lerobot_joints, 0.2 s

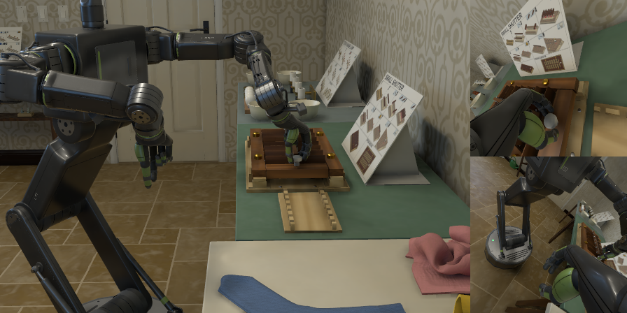R joints 98 58 -107 87 -48 85 81, 424 -281 150, 0 0 -100, -54 84 0, 26, tips 15 26 124, 23 68 126, 7 67 125, -10 41 66, -21 39 60. L joints 91 26 -110 81 66 -95 132, 558 224 80, 0 -1 -100, -27 -96 1, 32, tips 14 -23 125, 24 -70 126, 6 -70 125, -10 -40 65, -21 -38 58. Torso joints 426. Base. Camera 1229 -1243 588, -49 82 -30, 86 51 -2
{"right_j1.pos": 98.3, "right_j2.pos": 57.8, "right_j3.pos": -106.7, "right_j4.pos": 86.9, "right_j5.pos": -48.2, "right_j6.pos": 85.1, "right_j7.pos": 80.9, "right_grip.pos": 27, "right_thumb_x.pos": 14.7, "right_thumb_y.pos": 26.2, "right_thumb_z.pos": 124.3, "right_index_x.pos": 23.4, "right_index_y.pos": 67.8, "right_index_z.pos": 125.6, "right_middle_x.pos": 6.6, "right_middle_y.pos": 67.2, "right_middle_z.pos": 125.1, "right_ring_x.pos": -10.0, "right_ring_y.pos": 40.6, "right_ring_z.pos": 66.2, "right_little_x.pos": -21.0, "right_little_y.pos": 38.7, "right_little_z.pos": 59.7, "left_j1.pos": 91.3, "left_j2.pos": 26.4, "left_j3.pos": -110.2, "left_j4.pos": 81.3, "left_j5.pos": 66.2, "left_j6.pos": -94.6, "left_j7.pos": 131.9, "left_grip.pos": 33, "left_thumb_x.pos": 14.4, "left_thumb_y.pos": -23.1, "left_thumb_z.pos": 124.6, "left_index_x.pos": 24.0, "left_index_y.pos": -69.9, "left_index_z.pos": 125.6, "left_middle_x.pos": 6.1, "left_middle_y.pos": -69.8, "left_middle_z.pos": 125.0, "left_ring_x.pos": -10.0, "left_ring_y.pos": -40.1, "left_ring_z.pos": 65.5, "left_little_x.pos": -21.5, "left_little_y.pos": -38.4, "left_little_z.pos": 58.5, "t1.pos": 426.4, "forward.pos": 0.0, "left.pos": 0.0, "turn_left.pos": 0.0}

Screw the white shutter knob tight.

{"right_j1.pos": 98.3, "right_j2.pos": 57.8, "right_j3.pos": -106.7, "right_j4.pos": 86.8, "right_j5.pos": -48.2, "right_j6.pos": 85.0, "right_j7.pos": 80.8, "right_grip.pos": 27, "right_thumb_x.pos": 14.9, "right_thumb_y.pos": 26.1, "right_thumb_z.pos": 124.3, "right_index_x.pos": 23.4, "right_index_y.pos": 67.7, "right_index_z.pos": 125.6, "right_middle_x.pos": 6.6, "right_middle_y.pos": 66.6, "right_middle_z.pos": 125.2, "right_ring_x.pos": -10.0, "right_ring_y.pos": 40.6, "right_ring_z.pos": 65.7, "right_little_x.pos": -20.7, "right_little_y.pos": 38.6, "right_little_z.pos": 59.7, "left_j1.pos": 91.2, "left_j2.pos": 26.2, "left_j3.pos": -110.2, "left_j4.pos": 80.8, "left_j5.pos": 66.4, "left_j6.pos": -94.5, "left_j7.pos": 131.5, "left_grip.pos": 33, "left_thumb_x.pos": 15.0, "left_thumb_y.pos": -23.6, "left_thumb_z.pos": 124.5, "left_index_x.pos": 24.0, "left_index_y.pos": -69.9, "left_index_z.pos": 125.6, "left_middle_x.pos": 6.1, "left_middle_y.pos": -69.9, "left_middle_z.pos": 125.0, "left_ring_x.pos": -10.2, "left_ring_y.pos": -40.1, "left_ring_z.pos": 65.8, "left_little_x.pos": -21.3, "left_little_y.pos": -38.6, "left_little_z.pos": 58.6, "t1.pos": 426.9, "forward.pos": -0.1, "left.pos": -0.1, "turn_left.pos": 0.0}
